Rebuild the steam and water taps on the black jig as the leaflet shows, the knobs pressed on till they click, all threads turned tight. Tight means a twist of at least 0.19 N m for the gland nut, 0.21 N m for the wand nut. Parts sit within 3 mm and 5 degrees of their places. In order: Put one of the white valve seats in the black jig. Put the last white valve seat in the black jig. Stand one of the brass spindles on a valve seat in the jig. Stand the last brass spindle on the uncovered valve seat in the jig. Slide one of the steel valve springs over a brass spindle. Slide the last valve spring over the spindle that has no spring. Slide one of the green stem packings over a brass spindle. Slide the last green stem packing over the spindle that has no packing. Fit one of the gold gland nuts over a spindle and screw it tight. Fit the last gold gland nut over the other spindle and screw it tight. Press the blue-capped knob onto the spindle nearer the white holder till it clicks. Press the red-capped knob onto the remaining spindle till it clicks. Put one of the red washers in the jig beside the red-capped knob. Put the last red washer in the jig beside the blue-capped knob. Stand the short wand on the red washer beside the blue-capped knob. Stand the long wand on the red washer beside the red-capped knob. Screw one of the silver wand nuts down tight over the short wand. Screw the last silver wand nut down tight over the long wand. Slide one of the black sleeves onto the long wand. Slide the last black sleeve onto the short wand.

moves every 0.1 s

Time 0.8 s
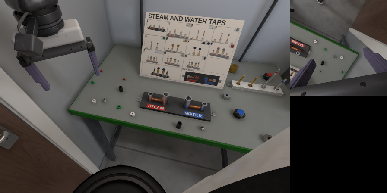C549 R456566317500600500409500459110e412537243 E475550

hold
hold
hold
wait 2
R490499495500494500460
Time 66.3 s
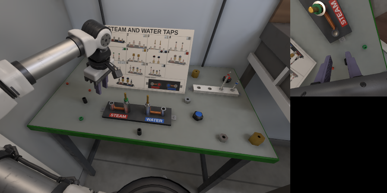C545 R453605355485599506457499410031e419555272 E508546

R458524477497501492500
R461524473497501492500
R465527474496501493500
R470529477496501494500
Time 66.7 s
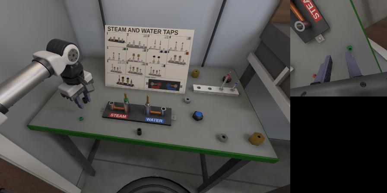C545 R437616345497600501456500410031e413565257 E508546

R480528485498501496500
R490523493
R497513498
hold
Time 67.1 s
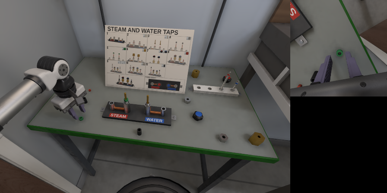C545 R431625341501600500455500411031e412571252 E508546

R500500500
hold
R500501500
R499507500
R498513499
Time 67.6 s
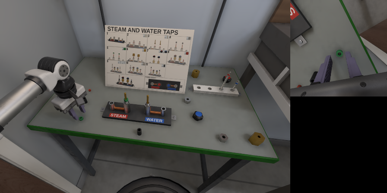C545 R431626341500600500455500411031e412572252 E508546

R498515499
R499514500
R500509500
hold
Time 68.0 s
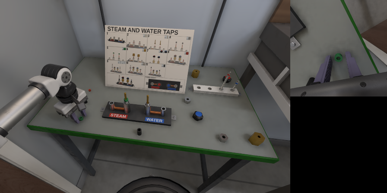C545 R430632340500600500455500411031e412574252 E508546

hold
R500499500500500500479
hold
hold
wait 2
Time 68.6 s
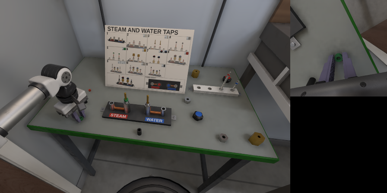C545 R430632340500600500455500411017e412574252 E508546

hold
hold
hold
R502489501
R506476501
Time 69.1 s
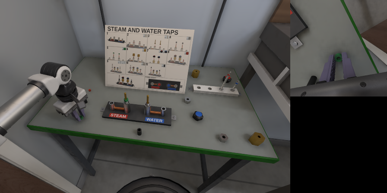C545 R431629341500600500455500411016e412573252 E508546

R516466501
R528462502500499500500
R537463503
R541465503
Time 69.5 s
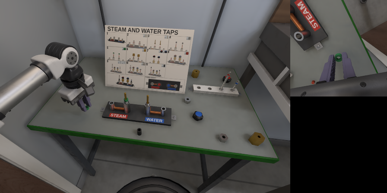C545 R443613342500600500456500410016e413565255 E508546

R544468503
R546470503500499499500
R547473504
R548475504500499500500
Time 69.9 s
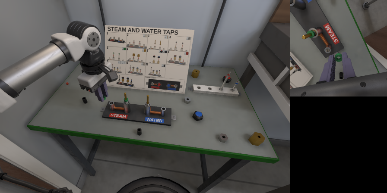C545 R463600343500600500457500410016e416556264 E508546

R550478504499499500500
R552482504
R553487505500499499500
R553491504
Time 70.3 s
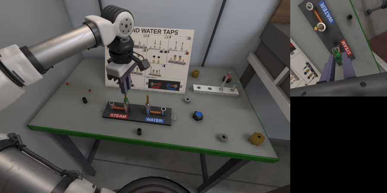C545 R485593345500600499458499409016e423548277 E508546

R552497504500499500500
R547504504500499500500e518499534
R531513503e509515528
R515518501e501518516
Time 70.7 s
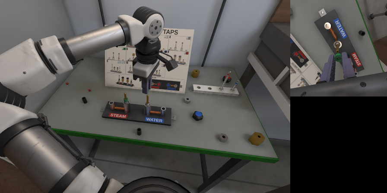C545 R502596346500600499459499409016e430548291 E508546

R504513500e498511506
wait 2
R500500500
hold
R500502500
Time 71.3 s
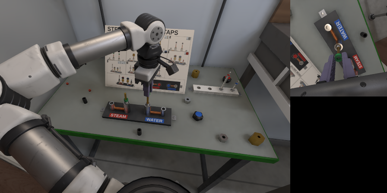C545 R502599346500600499459499409016e430551293 E508546

R500504500
R500505500
R500505501
R500506501
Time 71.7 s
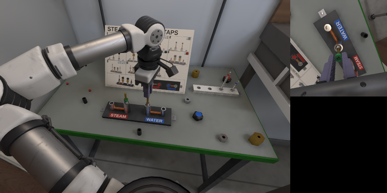C545 R502601346500600499459499409016e430552293 E508546

R500505500
hold
hold
R500500500
hold
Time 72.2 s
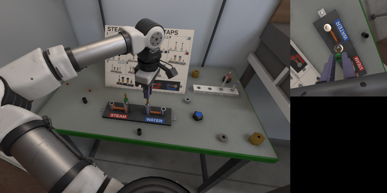C545 R502602346500600499459499409016e429552293 E508546

R500502500
R500510500
R500519500
R500522500
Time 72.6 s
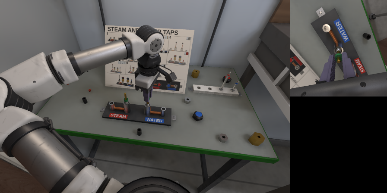C545 R502607346500600499459499409016e429554293 E508546

R500519500500500499510
R500512500
hold
hold
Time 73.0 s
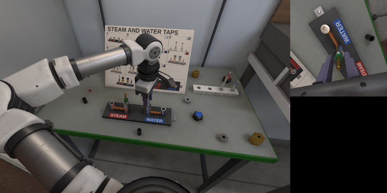C545 R502612346501600499459499409026e428557293 E508546

hold
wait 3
R500488500
R501475499
R507464497
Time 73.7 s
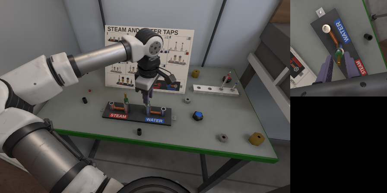C545 R503606346501600499459500409026e429555293 E508546

R515462495500498500525
R530474491500488501500
R544490487500478500500e522489522
R551502485500475500500e525496529
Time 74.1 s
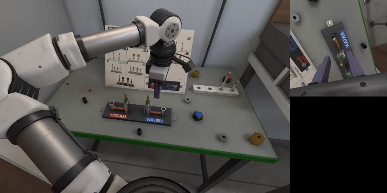C545 R514595342500600500475500403045e436547298 E508546

R552507484500476500500e528503533
R552509484500477500500e531508536
R551509484500478499500e534508534
R551509484500478499500e537506532
